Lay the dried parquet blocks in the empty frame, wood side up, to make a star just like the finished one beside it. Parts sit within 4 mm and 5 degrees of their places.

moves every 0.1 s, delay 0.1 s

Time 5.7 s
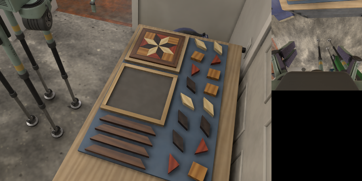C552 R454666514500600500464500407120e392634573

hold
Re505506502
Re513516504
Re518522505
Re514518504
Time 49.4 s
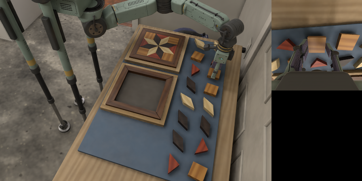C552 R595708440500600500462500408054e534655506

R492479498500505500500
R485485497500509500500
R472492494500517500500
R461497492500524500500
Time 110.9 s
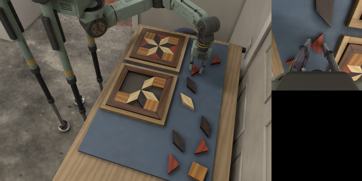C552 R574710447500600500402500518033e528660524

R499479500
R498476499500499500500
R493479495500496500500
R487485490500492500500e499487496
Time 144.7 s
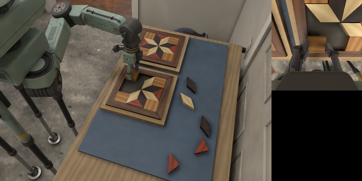C552 R494705434500600500469500405054e417658480

R500504502
R500503502
R500503501
R499502500501500500510
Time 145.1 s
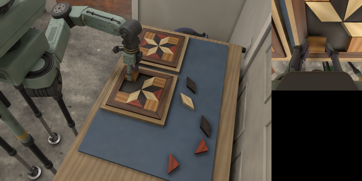C552 R494707435500600500469500405054e417659480

R500501500501500500505
R500500500
hold
hold
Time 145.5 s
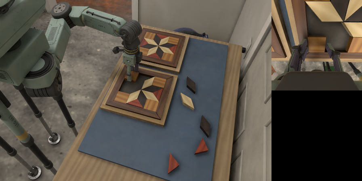C552 R494707435500600500469500405059e417659480

hold
R500495500
R500490500500500500487
R502485499
R507484499500501500500e507490498
R517488497500504500500e517491497
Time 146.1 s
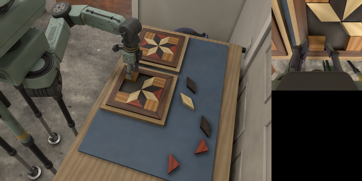C552 R494703435500600500469500405053e417657480

R528494495500507500500e528496496
R541499493500511500500e540498493
R551500491500513500500e549499489
R558500490500515500500e555499484
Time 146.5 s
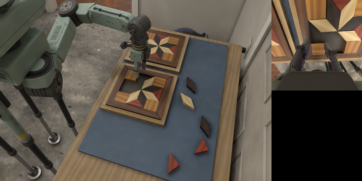C552 R505700433500600500460500408046e428655478

R560500490500515500500e555500480
R562501489500515499500e553502477
R561501489500515499500e549501474
R561501489500516499500e550501469
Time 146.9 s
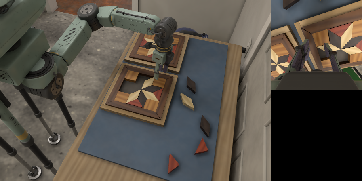C552 R530700429499600500442499419046e451655470

R559502490501515499500e547501466
R554506491501513498500e541503467
R546508492501511498500e533504470
R534509495500509498500
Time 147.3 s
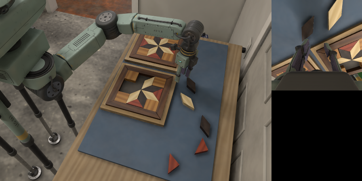C552 R554701425499600500426499433046e471656456

R522508497500506499500
R510507499
R504504499
R501502500
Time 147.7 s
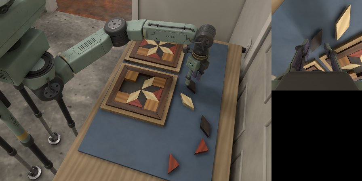C552 R564704423499600500420499440046e479658448

hold
hold
hold
R500504500
R500508501
